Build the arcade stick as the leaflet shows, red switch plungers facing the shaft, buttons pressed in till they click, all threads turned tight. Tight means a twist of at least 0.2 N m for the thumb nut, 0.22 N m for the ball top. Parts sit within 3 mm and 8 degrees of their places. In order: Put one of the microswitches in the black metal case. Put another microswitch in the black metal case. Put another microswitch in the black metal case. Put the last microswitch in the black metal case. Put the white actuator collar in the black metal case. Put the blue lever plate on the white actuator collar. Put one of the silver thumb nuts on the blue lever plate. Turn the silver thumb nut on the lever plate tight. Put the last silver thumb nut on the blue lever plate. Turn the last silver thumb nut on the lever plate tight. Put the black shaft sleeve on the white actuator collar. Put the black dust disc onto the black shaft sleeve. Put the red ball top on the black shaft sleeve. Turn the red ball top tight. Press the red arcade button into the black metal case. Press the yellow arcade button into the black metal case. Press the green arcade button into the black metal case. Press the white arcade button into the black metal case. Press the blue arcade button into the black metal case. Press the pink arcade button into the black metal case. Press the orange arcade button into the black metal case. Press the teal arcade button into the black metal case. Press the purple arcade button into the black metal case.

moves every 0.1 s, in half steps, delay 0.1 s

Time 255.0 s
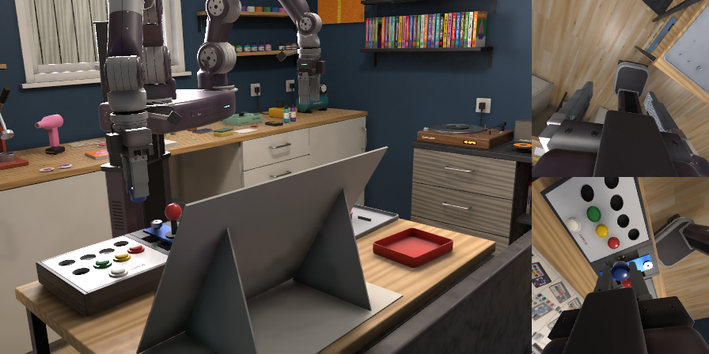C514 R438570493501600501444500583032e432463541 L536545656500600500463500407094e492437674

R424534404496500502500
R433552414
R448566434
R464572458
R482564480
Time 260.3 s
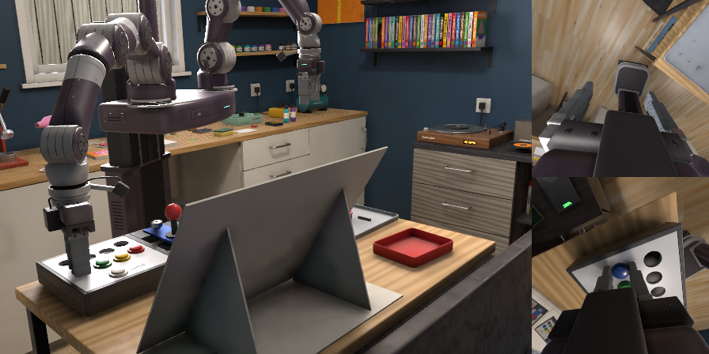C514 R418597467500600500444500583032e422497522 L536545655500600500463500407094e492437674

hold
hold
R501500503
hold
hold
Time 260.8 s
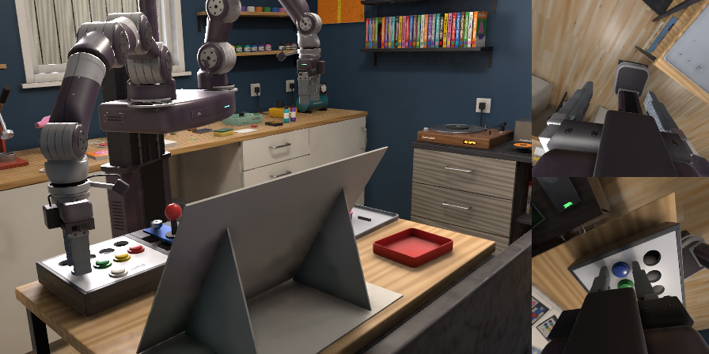C514 R418596467500600500444500583042e422497522 L536545656500600500463500407094e492437674

hold
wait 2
R500472504
R505442508498500499503
R522416518
R543408533
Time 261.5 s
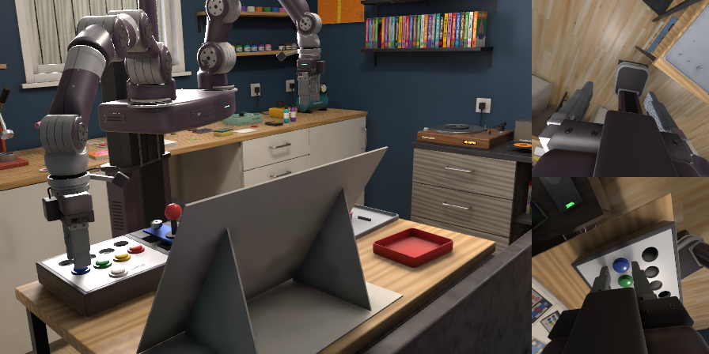C514 R419591467500600500444500583042e422492524 L536545655500600501463500407094e492437674

R570416551
R593434567
R608458576
R614478582503500499503
R616494583
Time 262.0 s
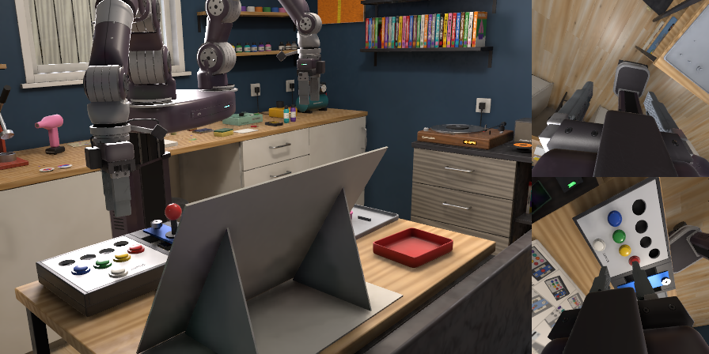C514 R438572480500600498444501583042e433470534 L536545656500600500463500407094e492437674

R616502583
R616510583
R617514585
R617518585
R616518583502500497503
